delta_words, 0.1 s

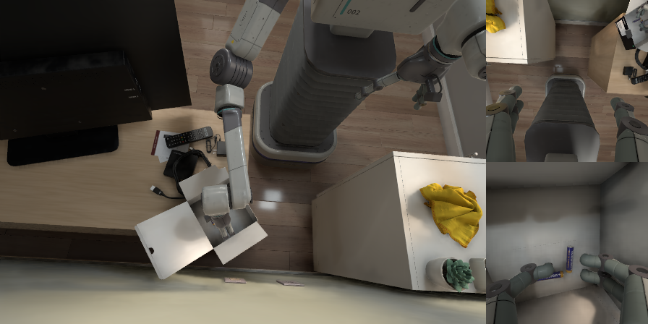R 12 946 99, 9 98 -16, 48 -18 -86, 34, tips 0 -26 130, 12 25 131, -12 25 131. L 408 522 355, 0 100 1, -100 0 5, 126, tips 0 75 145, 12 -74 147, -12 -74 147. Camera 967, 9 94 32, 100 -9 0

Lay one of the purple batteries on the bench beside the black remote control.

R right 1 down 3 near 1 cw 1 close 1t500500500i500498500m500498500 L right 0
